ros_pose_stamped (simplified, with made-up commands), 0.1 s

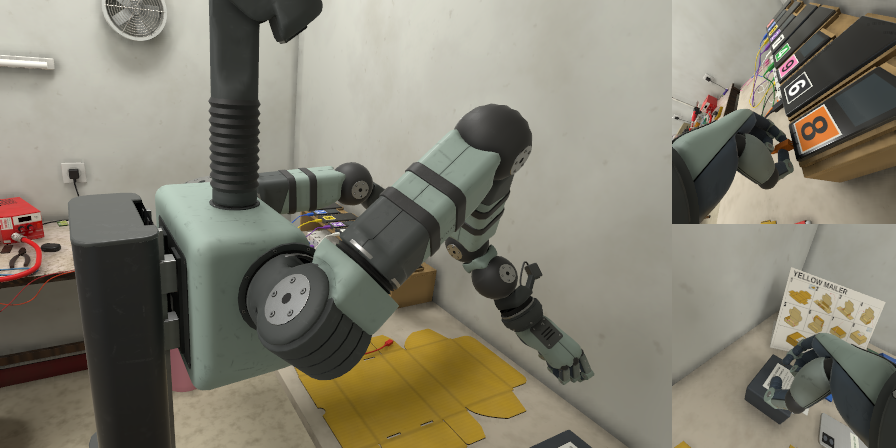R 524 -262 203, 49 -1 -87, 0 -100 1, 11, tips 14 23 91, 15 56 92, 5 36 62, -8 34 55. L 591 321 100, 6 1 -100, 24 -97 0, 0, tips 9 -33 88, 16 -45 92, 5 -38 53, -8 -37 47. Base. Camera -139 -573 647, 50 80 -33, 86 -51 8
right_pose: {position: {x: 0.5239, y: -0.2618, z: 0.2030}, orientation: {x: 0.967, y: 0.001, z: 0.255, w: 0.004}}
right_gripper: {position: 0.0110}
right_thumb: {thumb_x: 0.0144, thumb_y: 0.0225, thumb_z: 0.0909}
right_index: {index_x: 0.0146, index_y: 0.0561, index_z: 0.0917}
right_middle: {middle_x: 0.0055, middle_y: 0.0363, middle_z: 0.0623}
right_ring: {ring_x: -0.0083, ring_y: 0.0340, ring_z: 0.0554}
left_pose: {position: {x: 0.5910, y: 0.3209, z: 0.1005}, orientation: {x: -0.992, y: -0.119, z: -0.031, w: 0.004}}
left_gripper: {position: 0.0000}
left_thumb: {thumb_x: 0.0085, thumb_y: -0.0332, thumb_z: 0.0882}
left_index: {index_x: 0.0158, index_y: -0.0447, index_z: 0.0921}
left_middle: {middle_x: 0.0050, middle_y: -0.0379, middle_z: 0.0526}
left_ring: {ring_x: -0.0082, ring_y: -0.0365, ring_z: 0.0469}
base: {forward: 0.0000, left: 0.0000, turn_left: 0.000}

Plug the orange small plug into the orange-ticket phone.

right_pose: {position: {x: 0.5252, y: -0.2622, z: 0.2020}, orientation: {x: 0.967, y: 0.001, z: 0.254, w: 0.003}}
right_gripper: {position: 0.0114}
right_thumb: {thumb_x: 0.0144, thumb_y: 0.0227, thumb_z: 0.0908}
right_index: {index_x: 0.0147, index_y: 0.0561, index_z: 0.0916}
right_middle: {middle_x: 0.0055, middle_y: 0.0363, middle_z: 0.0619}
right_ring: {ring_x: -0.0082, ring_y: 0.0340, ring_z: 0.0548}
left_pose: {position: {x: 0.5971, y: 0.3182, z: 0.1022}, orientation: {x: -0.993, y: -0.113, z: -0.033, w: 0.004}}
left_gripper: {position: 0.0001}
left_thumb: {thumb_x: 0.0196, thumb_y: -0.0552, thumb_z: 0.0732}
left_index: {index_x: 0.0228, index_y: -0.0207, index_z: 0.0691}
left_middle: {middle_x: 0.0050, middle_y: -0.0379, middle_z: 0.0525}
left_ring: {ring_x: -0.0082, ring_y: -0.0366, ring_z: 0.0469}
base: {forward: 0.0001, left: 0.0000, turn_left: -0.001}
